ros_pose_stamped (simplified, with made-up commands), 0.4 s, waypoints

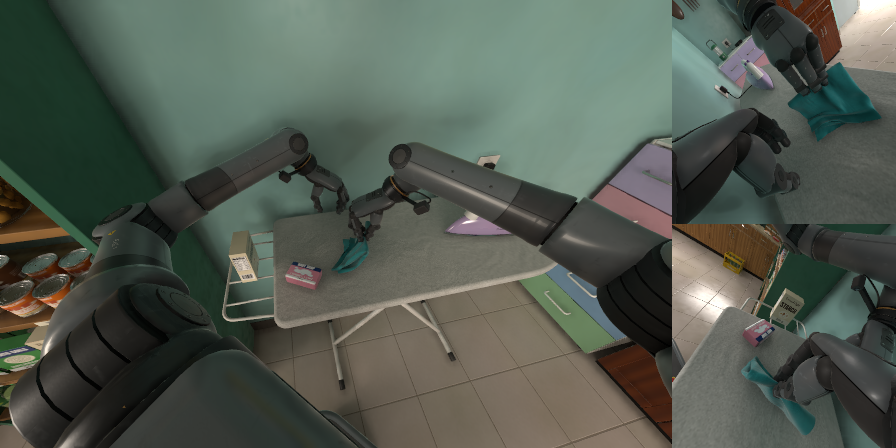R 496 207 979, -5 -2 -100, -43 90 0, 0, tips 16 36 125, 24 51 125, 6 51 126, -13 48 121. L 549 349 971, 0 0 -100, -55 84 0, 40, tips 17 -19 124, 26 -75 125, 6 -75 125, -15 -75 121. Camera 119 46 1403, 61 40 -69, 55 -84 0
right_pose: {position: {x: 0.4957, y: 0.2069, z: 0.9786}, orientation: {x: 0.223, y: -0.975, z: 0.004, w: 0.026}}
right_gripper: {position: 0.0000}
right_thumb: {thumb_x: 0.0163, thumb_y: 0.0365, thumb_z: 0.1250}
right_index: {index_x: 0.0238, index_y: 0.0513, index_z: 0.1252}
right_middle: {middle_x: 0.0056, middle_y: 0.0505, middle_z: 0.1259}
right_ring: {ring_x: -0.0126, ring_y: 0.0475, ring_z: 0.1213}
left_pose: {position: {x: 0.5486, y: 0.3489, z: 0.9710}, orientation: {x: 0.286, y: -0.958, z: 0.000, w: 0.001}}
left_gripper: {position: 0.0396}
left_thumb: {thumb_x: 0.0168, thumb_y: -0.0186, thumb_z: 0.1236}
left_index: {index_x: 0.0261, index_y: -0.0747, index_z: 0.1249}
left_middle: {middle_x: 0.0056, middle_y: -0.0749, middle_z: 0.1249}
left_ring: {ring_x: -0.0151, ring_y: -0.0750, ring_z: 0.1207}

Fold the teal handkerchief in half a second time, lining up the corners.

right_pose: {position: {x: 0.4891, y: 0.2195, z: 0.9996}, orientation: {x: 0.223, y: -0.975, z: 0.004, w: 0.026}}
right_thumb: {thumb_x: 0.0174, thumb_y: 0.0499, thumb_z: 0.1211}
right_index: {index_x: 0.0229, index_y: 0.0460, index_z: 0.1235}
right_middle: {middle_x: 0.0056, middle_y: 0.0462, middle_z: 0.1237}
right_ring: {ring_x: -0.0121, ring_y: 0.0475, ring_z: 0.1213}
left_pose: {position: {x: 0.5488, y: 0.3484, z: 0.9713}, orientation: {x: 0.286, y: -0.958, z: 0.000, w: 0.001}}
left_gripper: {position: 0.0401}
left_thumb: {thumb_x: 0.0169, thumb_y: -0.0187, thumb_z: 0.1236}
left_index: {index_x: 0.0262, index_y: -0.0750, index_z: 0.1249}
left_ring: {ring_x: -0.0147, ring_y: -0.0751, ring_z: 0.1206}
